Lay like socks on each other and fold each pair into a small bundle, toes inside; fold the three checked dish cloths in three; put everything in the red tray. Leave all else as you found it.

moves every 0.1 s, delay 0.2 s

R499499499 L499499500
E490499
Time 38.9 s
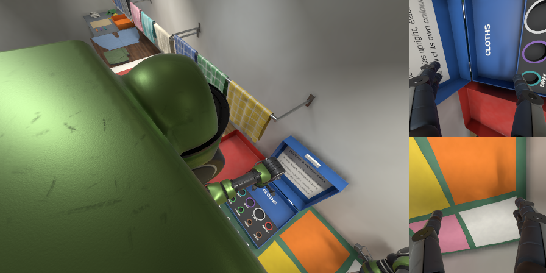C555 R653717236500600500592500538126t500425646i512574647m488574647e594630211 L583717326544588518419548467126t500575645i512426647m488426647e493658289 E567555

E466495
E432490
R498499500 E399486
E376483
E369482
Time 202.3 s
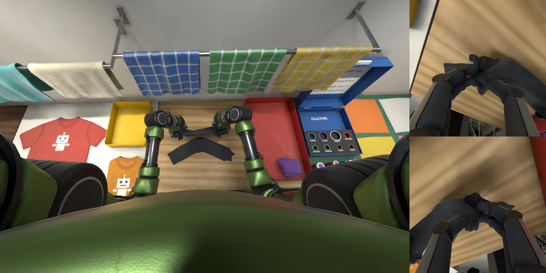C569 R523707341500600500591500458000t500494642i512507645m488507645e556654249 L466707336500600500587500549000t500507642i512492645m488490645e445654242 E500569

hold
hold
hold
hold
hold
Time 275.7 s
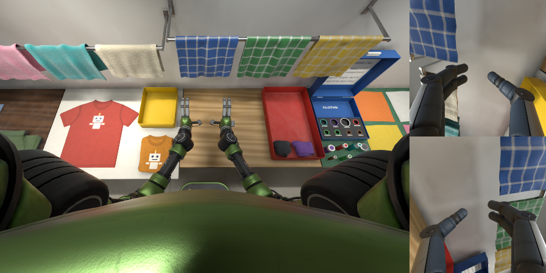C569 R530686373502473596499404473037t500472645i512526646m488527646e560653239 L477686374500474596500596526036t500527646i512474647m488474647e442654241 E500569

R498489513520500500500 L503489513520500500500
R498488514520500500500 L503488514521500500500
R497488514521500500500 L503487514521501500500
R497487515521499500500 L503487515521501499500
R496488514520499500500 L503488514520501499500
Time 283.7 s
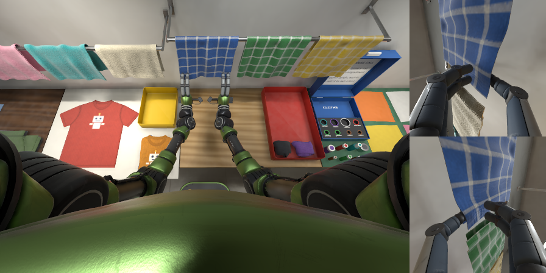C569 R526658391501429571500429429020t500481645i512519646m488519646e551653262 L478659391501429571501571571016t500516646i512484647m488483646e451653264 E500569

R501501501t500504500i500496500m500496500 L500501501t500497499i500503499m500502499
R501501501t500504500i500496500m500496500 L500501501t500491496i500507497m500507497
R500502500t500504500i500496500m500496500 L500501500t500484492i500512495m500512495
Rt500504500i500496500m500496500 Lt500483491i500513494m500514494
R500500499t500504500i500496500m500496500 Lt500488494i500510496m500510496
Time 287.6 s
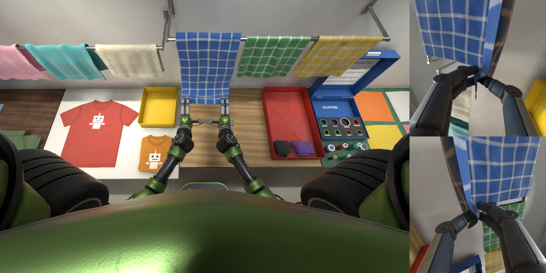C569 R526674368500473596499404473000t500492647i512506647m488505648e564653235 L478674368501474596500596526000t500504642i512494644m488493644e439653236 E500569

hold
hold
hold
hold
hold
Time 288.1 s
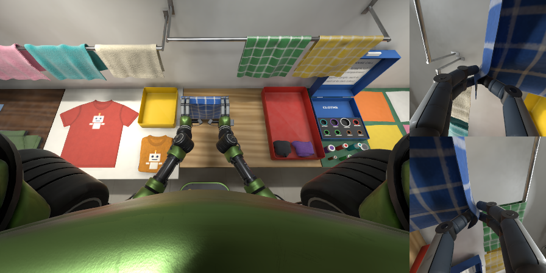C569 R526674368500473596499404473000t500492647i512506647m488505648e564653234 L478674368501474596500597526000t500504642i512494644m488493644e439653235 E500569

hold
hold
hold
hold
hold
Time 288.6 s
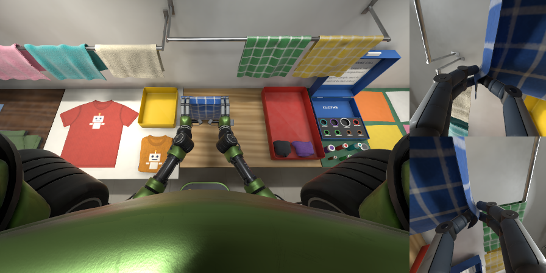C569 R526674368500473596499404473000t500492647i512506647m488505648e564653234 L478674368501474597500597526000t500504642i512494644m488493644e439653235 E500569

hold
hold
hold
hold
hold
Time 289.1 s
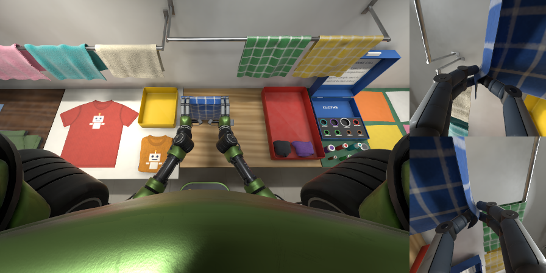C569 R526674368500473596499404473000t500492647i512506647m488505648e564653234 L478674368501474596500596526000t500504642i512494644m488493644e439653235 E500569

hold
hold
hold
hold
hold
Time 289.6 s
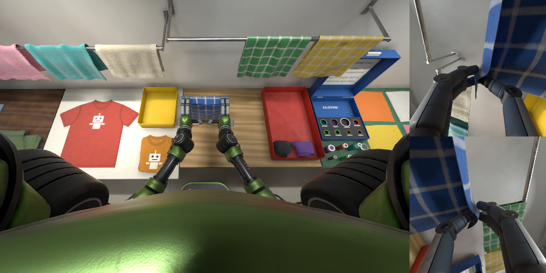C569 R526674368500473596499404473000t500492647i512506647m488505648e564653234 L478674368501474596500596526000t500504642i512494644m488493644e439653235 E500569

hold
R500509489494500500500 L500508489494500500500
R500518479488501500500 L500517479488500500500
R500525471484501501500 L500524471484500500500
R500526469483500501500 L500526469483500500500
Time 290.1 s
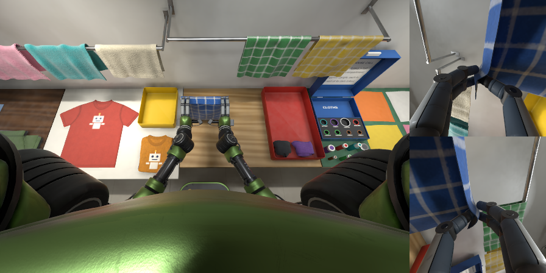C569 R526675367500475597499403475000t500492647i512506647m488505648e564652234 L478675368501475597500597525000t500504642i512494644m488493644e438653235 E500569

R500526469482500500500 L500526470483500500500
R500526470482500500500 L500527470482500500500
R500527471482500500500 L500527471482500500500
R500527472483500501500 L500526471482500500500
R500527471483500500500 L500526471483500500500
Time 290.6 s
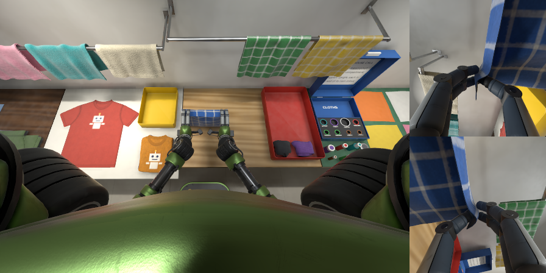C569 R526687355501500600500400500000t500492647i512506647m488505648e569651228 L478687356501500600500600500000t500504642i512494644m488493644e433651229 E500569

R500526471483500500500 L500526471483500500500i500510496
R500527471483500500500 L499527471484500500500
R500528472485500500500 L499528472485500500500
R500528473486500500500 L500528473486500500500
R500529473487500500500 L500529473487500500500
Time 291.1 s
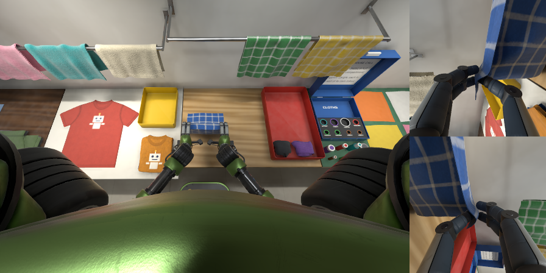C569 R526699342501525597500403525000t500492647i512506647m488505648e574649224 L478699343501526597500597474000t500504642i512494645m488493644e429649225 E500569

R500529473486500500500 L500529473487500500500
R500529473486500500500 L499529473486500500500
R500528473486500500500 L500528473486500500500
R500528473487500500500 L500528473486500500500
R500529473487500500500 L500529473487500500500
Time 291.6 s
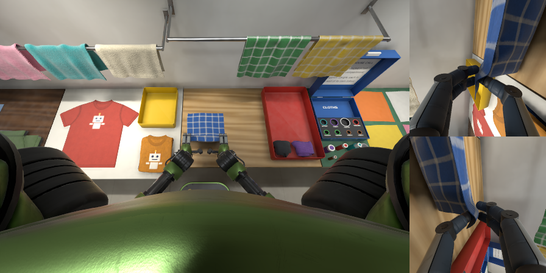C569 R526712331501545589500411545000t500492647i512506647m488505648e576648223 L478712331501545590500590455000t500504642i512494645m488493644e426648224 E500569

R500529474487500501500 L500529474487500500500
R500529474488500501500 L499529474488500500500
R500529475489500500500 L500529475489500500500
R500529475490500500500 L500529475491500500500
R500530475491500500500 L500529475491500500500
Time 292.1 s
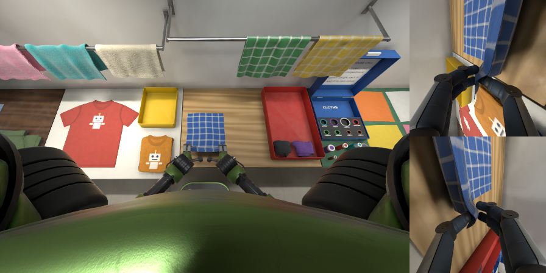C569 R526725319501561579501421561000t500492647i512506647m488505648e578648224 L478725320500561579500579439000t500504642i512494645m488493644e425648225 E500569

R500530475491500500500 L499530475491500500500
R500530475491500500500 L499530475491500500500
R499529475491500500500 L500530475491500500500
R500527477492500500500 L500528477492500500500
R500519484494500500500 L500519484494501500500
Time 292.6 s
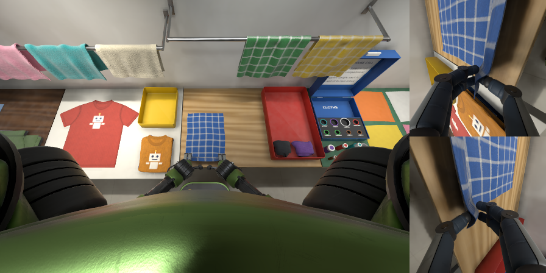C569 R526739308501571570501430571000t500492647i512506647m488505648e579648226 L477738309500571570500570429000t500504642i512494645m488493644e424648226 E500569

R500510491
R500503497 L500502497
hold
hold
hold
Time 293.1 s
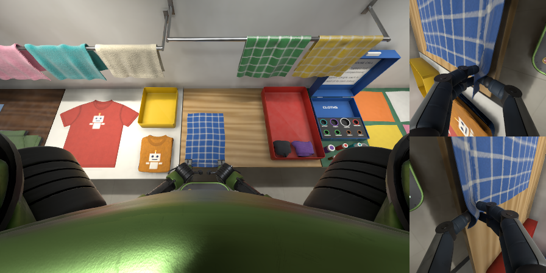C569 R526746302501576564501436576000t500492647i512505647m488505648e578649227 L478746302501576564499564424000t500504642i512494645m488493644e424649228 E500569

hold
L499500500
R500500501 L499500501
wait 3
Ri500484492 L500500499
R500499499t500518490i500488494m500488493 L500500499499499500500t500495497i500505497m500506498
R500499498499499500500t500504496i500500498m500500497 L500499498t500504502i500498500m500499501
Rt500500498i500502500m500502499 L501499498t500512504i500492502m500493503
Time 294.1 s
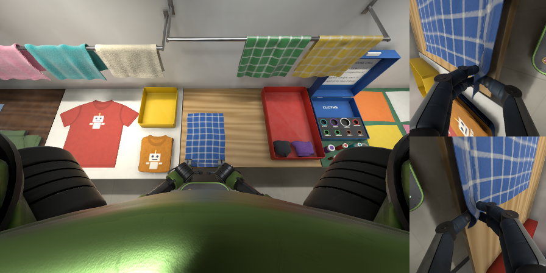C569 R526746302501577564501436577000t500492647i512505647m488505648e578649227 L477746302501577564499564423000t500504642i512494645m488493644e424649228 E500569

Rt500490499i500511500m500511500 Lt500515504i500489502m500490502
R500499498499500501500t500494500i500507501m500506501 L501500498499500500500t500511503i500492502m500492502
Rt500488500i500513500m500512500 Lt500509501i500492501m500492501
R500498497t500497500i500504500m500504500 L500498498499500500500t500504500i500496500m500496500
R500494495497500500500t500491500i500509500m500509500 L500494495497500500500t500506500i500493500m500494500
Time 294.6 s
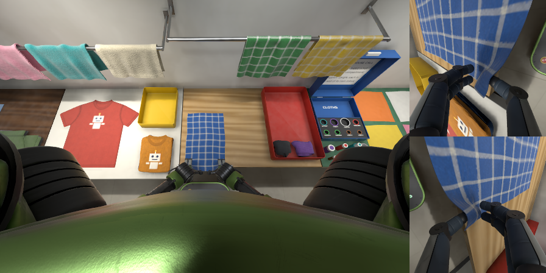C569 R525746301500577563501437577010t500486645i512513646m488513647e578649227 L478746302500577563500563423016t500518646i512484647m488484647e424649228 E500569

R500489491494500500500t500496500i500504500m500504500 L500489490494500500500t500502500i500497500m500497500
R500486488492500500500t500492500i500508500m500508500 L500486488492500500500t500506500i500493500m500493500
R500485487491500500500t500497500i500503500m500504500 L500485487491500500500t500503500i500497500m500496500
R500485487491500500500t500493500i500507500m500508500 L500484487491500500500t500507500i500493500m500493500
R500485488492500500500 L500485488492500500500
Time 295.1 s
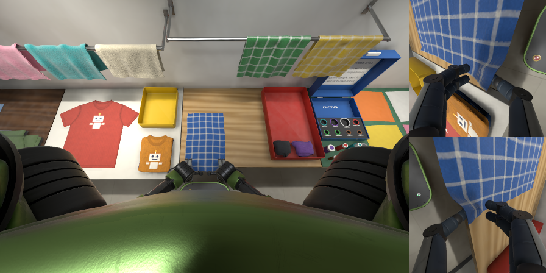C569 R526743298500582558501442582030t500476645i512523646m488523647e579648225 L478743298500582558500558418031t500525646i512477647m488477647e423648227 E500569

R500490491494500500500m500504500 L500489491494500500500
hold
R500499499i500501500
hold
hold
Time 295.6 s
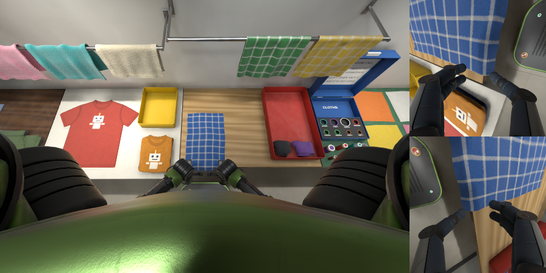C569 R526738294500587550501450587041t500470646i512528647m488529647e580647224 L478738294500587550500550413042t500530646i512471647m488471647e422648225 E500569

hold
hold
R500498509495500500500t500498500i500502500m500502500 L500499509495500500500t500501500i500498500m500498500
R501497518490500500500t500496500i500504500m500504500 L500498518490500500500t500503500i500497500m500496500
R501496525486500500500 L500496526486500500500i500497500
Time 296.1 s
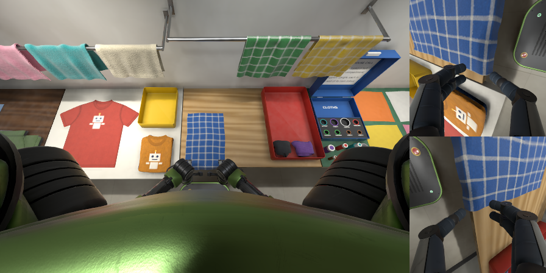C569 R526738294500587550501450587042t500470646i512529647m488529647e580647224 L478738294500587549500549413042t500530646i512471647m488471647e422648225 E500569

R502496527485500500500t500497500i500504500m500504500 L500496528485500500500t500503500i500497500
R501496528485500500500t500497500 L501496528485501500500t500503500i500497500m500497500
R501497529485500499500t500498500 L500498528485501500500
R501503532484500499500 L500503532484500500500
R500510537483500499500 L500510538483500501500
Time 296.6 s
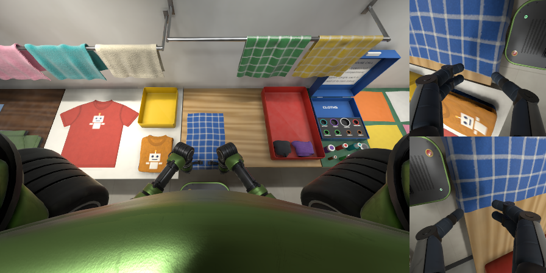C569 R526737304500595531501469595051t500465645i512533646m488533647e567651230 L478737304501595531499531405050t500534646i512467647m488467647e435652232 E500569

R500515541483501500500 L500515542483500501500
R500516542484501500500 L500517542484500501500
R501517531488500500500 L500517531488500500500
R500517518493500500500 L500517518493500500500
R500518507497500500500 L500517507497500500500
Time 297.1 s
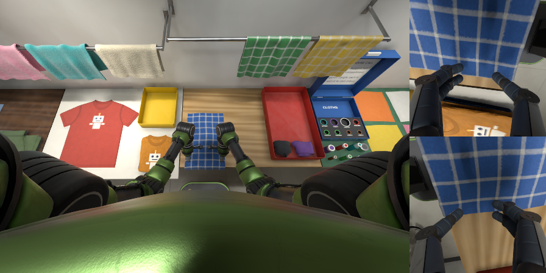C569 R526742320500600507501493600052t500465645i512534646m488534647e554654254 L478742320500600507499507400052t500535646i512466647m488466647e449654256 E500569

R500517503499500500500 L500517502
R500511501 L500511501
R500506501 L500506501500500500500
hold
hold
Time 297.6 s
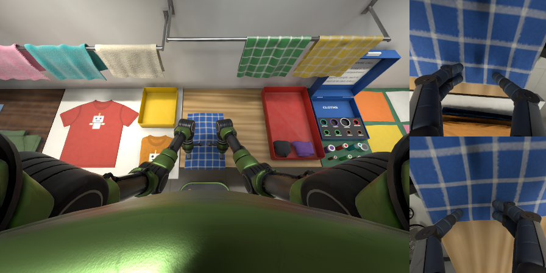C569 R526749323500600502501498600052t500465645i512534646m488534647e550652267 L478749324500600502499502400052t500535646i512466647m488466647e453652269 E500569

hold
hold
hold
R500499498 L500499498
R500499498 L500499498
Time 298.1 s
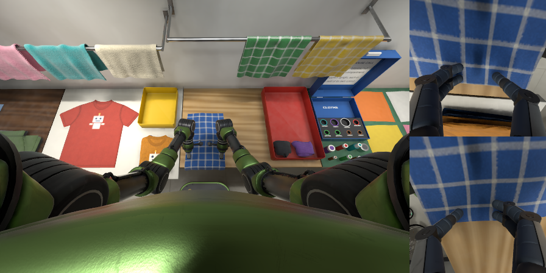C569 R526749323500600502501498600052t500465645i512534646m488534647e550652267 L478749324500600502499502400052t500535646i512466647m488466647e453651269 E500569

hold
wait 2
R500500499 L500500499
R500501499 L500502499
R500502499 L500503499
R500502500 L500503499
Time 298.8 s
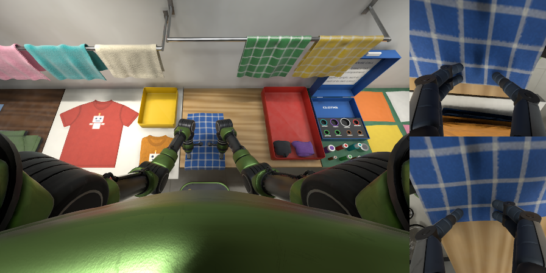C569 R526749323500600502501498600052t500465645i512534646m488534647e550652267 L478749324500600502499502400052t500535646i512466647m488466647e453652269 E500569

R500503499 L500503499
R500503499
Lt500501500
hold
R500502499 L500502499m500500499
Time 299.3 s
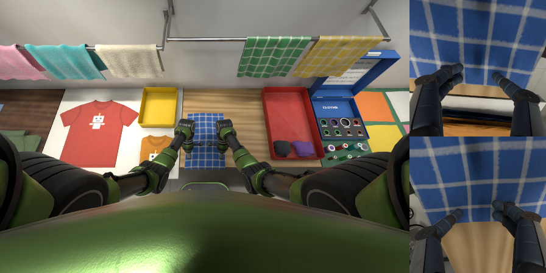C569 R526750323500600502501498600052t500465645i512534646m488534647e550652268 L478750324500600502499502400052t500535646i512466647m488466647e453651270 E500569

R500501499
Rm500501500
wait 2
Rt500503500i500498500m500497500 Lt500497500i500503499m500502500
R500502499t500510499i500492499m500491499 Lt500490498i500508498m500507499
Rt500517496i500487497m500486497 L500502499t500483496i500513497m500512498
Rt500517496i500487497m500486497 Lt500483496i500512498m500513498
Rt500510498i500492499m500492499 Lt500491499m500508500
